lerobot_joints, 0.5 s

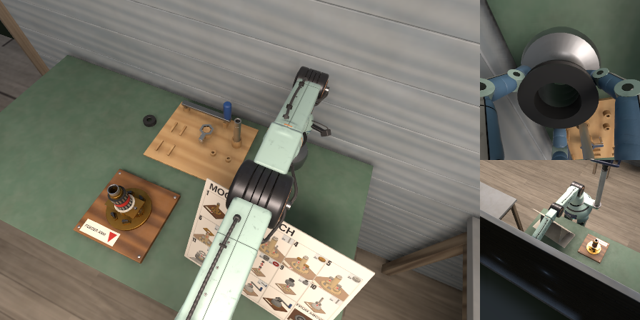R joints 1 66 30 0 77 -138, 705 -8 124, 3 -1 -100, -74 67 -2, 60, tips 0 -47 146, 30 18 145, -28 16 145. Torso joints 302. Base. Camera 144 -37 867, 48 18 -86, 40 -92 4
{"j1.pos": 0.6, "j2.pos": 66.3, "j3.pos": 29.7, "j4.pos": -0.3, "j5.pos": 76.6, "j6.pos": -138.4, "grip.pos": 42, "thumb_x.pos": 0.0, "thumb_y.pos": -46.6, "thumb_z.pos": 146.0, "index_x.pos": 30.2, "index_y.pos": 17.6, "index_z.pos": 145.0, "middle_x.pos": -28.4, "middle_y.pos": 16.0, "middle_z.pos": 144.7, "t1.pos": 302.5, "forward.pos": 0.0, "left.pos": 0.0, "turn_left.pos": 0.0}

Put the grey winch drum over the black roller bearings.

{"j1.pos": 0.4, "j2.pos": 65.0, "j3.pos": 31.5, "j4.pos": -0.3, "j5.pos": 76.0, "j6.pos": -138.2, "grip.pos": 32, "thumb_x.pos": 0.0, "thumb_y.pos": -30.0, "thumb_z.pos": 143.4, "index_x.pos": 9.2, "index_y.pos": 3.6, "index_z.pos": 137.0, "middle_x.pos": -8.0, "middle_y.pos": 4.9, "middle_z.pos": 136.7, "t1.pos": 302.7, "forward.pos": -0.2, "left.pos": 0.2, "turn_left.pos": 0.0}
